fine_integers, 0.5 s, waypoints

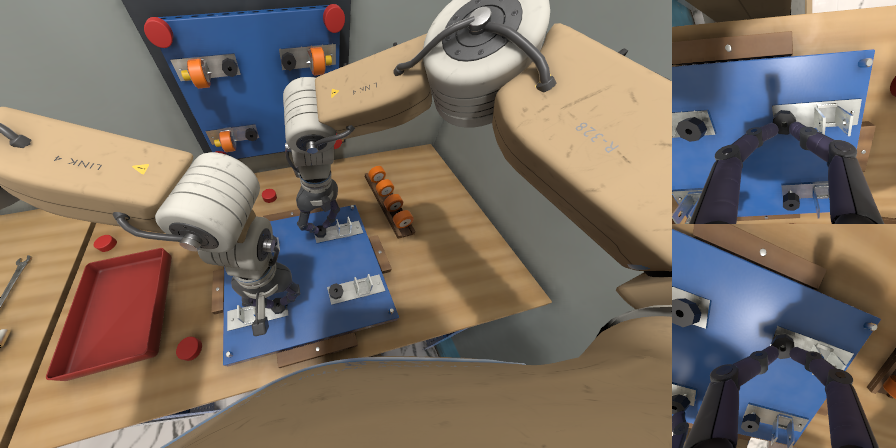R 431 -66 68, 0 -1 -100, 32 -95 1, 12, tips 0 -14 146, 0 14 147. L 272 59 68, 1 0 -100, 4 100 0, 12, tips 0 14 146, 0 -14 146. Base. Camera 92 -18 554, 56 -14 -81, -25 -97 0
43063,-6554,6788,30940,5080,27,1203,0,-1437,14561,0,1426,14653,27162,5937,6792,597,31352,24,1199,0,1425,14617,0,-1434,14648,0,0,0

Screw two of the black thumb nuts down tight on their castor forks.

43025,-6538,6741,24917,19031,36,1203,0,-1451,14564,0,1390,14641,27133,5916,6762,-14179,28009,88,1201,0,1444,14622,0,-1465,14627,1,1,1
